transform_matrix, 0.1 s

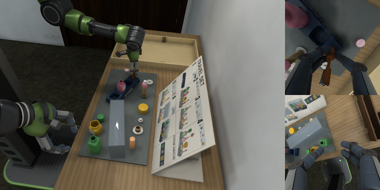R 419 -278 205, 41 11 -90, -21 -95 -22, 40, tips 0 -29 146, 12 28 147, -12 28 146. L 535 223 75, 3 -7 -100, -31 95 -7, 5, tips 0 10 145, 12 -11 146, -12 -13 147. Base. Camera 653 -553 713, -5 69 -72, 99 13 5
right matrix: 0.887 -0.210 0.410 0.419 -0.279 -0.954 0.114 -0.278 0.367 -0.216 -0.905 0.205; gripper: 0.040; thumb: 0.000 -0.029 0.146; index: 0.012 0.028 0.147; middle: -0.012 0.028 0.146
left matrix: -0.951 -0.307 0.030 0.535 -0.309 0.949 -0.066 0.223 -0.008 -0.072 -0.997 0.075; gripper: 0.005; thumb: 0.000 0.010 0.145; index: 0.012 -0.011 0.146; middle: -0.012 -0.013 0.147
base: 0.000 0.000 0.000

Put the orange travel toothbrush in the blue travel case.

right matrix: 0.887 -0.210 0.411 0.419 -0.279 -0.953 0.115 -0.278 0.368 -0.216 -0.904 0.205; gripper: 0.039; middle: -0.012 0.027 0.146
left matrix: -0.951 -0.307 0.031 0.535 -0.309 0.949 -0.066 0.224 -0.009 -0.072 -0.997 0.067; gripper: 0.000; thumb: 0.000 0.002 0.142; index: 0.012 -0.006 0.145; middle: -0.012 -0.005 0.144
